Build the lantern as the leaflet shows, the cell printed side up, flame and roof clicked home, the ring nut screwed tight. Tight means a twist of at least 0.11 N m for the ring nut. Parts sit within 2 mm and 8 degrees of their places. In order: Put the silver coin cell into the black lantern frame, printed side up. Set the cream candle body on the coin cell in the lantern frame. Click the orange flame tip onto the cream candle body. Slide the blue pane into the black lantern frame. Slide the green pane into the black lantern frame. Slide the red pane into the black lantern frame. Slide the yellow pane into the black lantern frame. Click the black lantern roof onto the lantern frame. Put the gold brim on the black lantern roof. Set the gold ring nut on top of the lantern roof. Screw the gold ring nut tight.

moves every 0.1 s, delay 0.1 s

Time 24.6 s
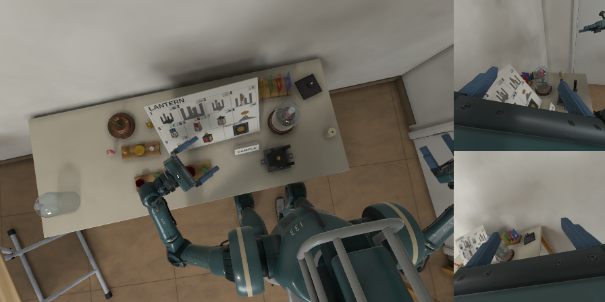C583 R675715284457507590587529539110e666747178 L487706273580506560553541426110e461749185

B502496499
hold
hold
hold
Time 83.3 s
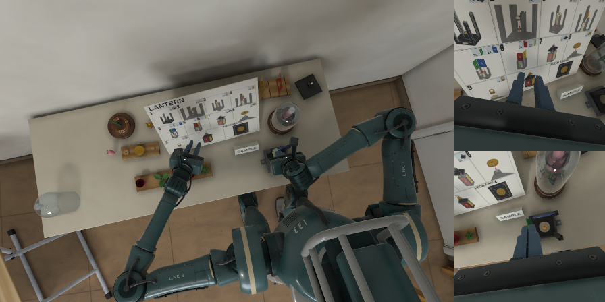C583 R549738275490590541598501522001e620680290 L473746288521564574596500473019e438688178

R500506500
hold
hold
R500500500
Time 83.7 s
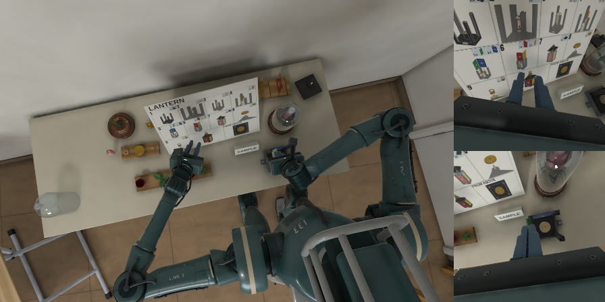C583 R549740275490591541597501522001e619681291 L473746288521564574596500473019e438688178

hold
R500501500
R500507500
R500514500
R500524500501501499500
R500531500
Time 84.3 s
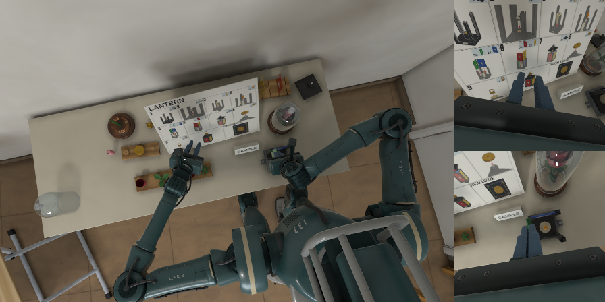C583 R549743275490591541597501522001e619683291 L473746288521564574596500473019e438688178

R500534500500500500500
R501532501
R501526500e496511500
R501519500e498506500
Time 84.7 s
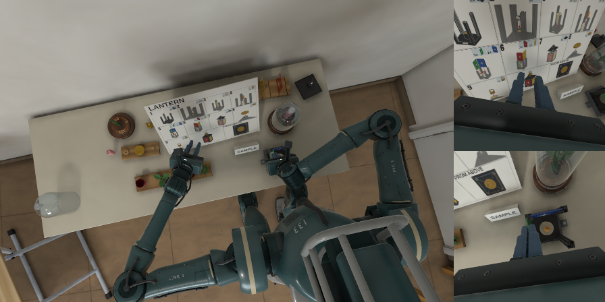C583 R549757275490591541598501522001e617691291 L473746288521564574596500473019e438688178

R500513500e497506499
R501510500
R501506500
hold
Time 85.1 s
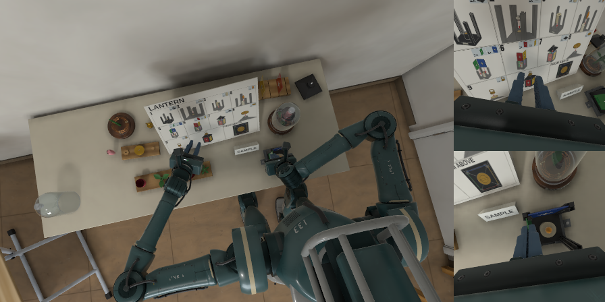C583 R549763275490591541598501522001e616693291 L473746288521564574596500473019e438688178

hold
R501502500500500499512
hold
R501502501501500500500
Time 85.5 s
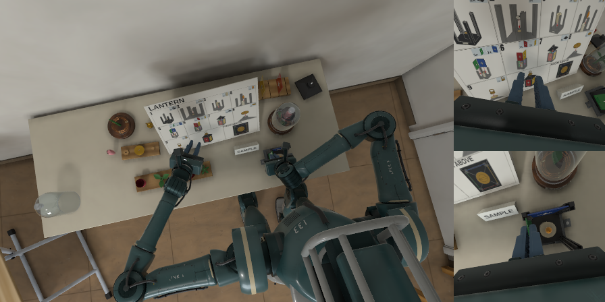C583 R549763275491591541598500522008e616694291 L472746288521564574596500473019e438688178

hold
R500498500
R499491500
R499482501500500500504
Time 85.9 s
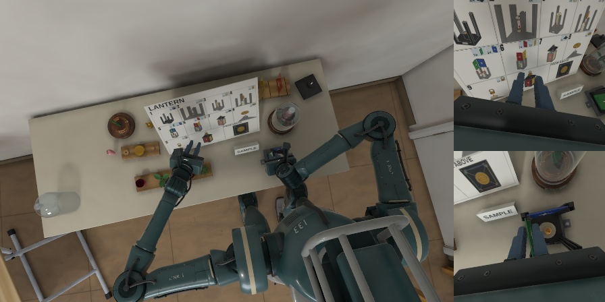C583 R549763275490590542598500522013e616694291 L473746288521564574596500473019e438688178

R500473504
R502467510
R503463523
R505463535501501501500
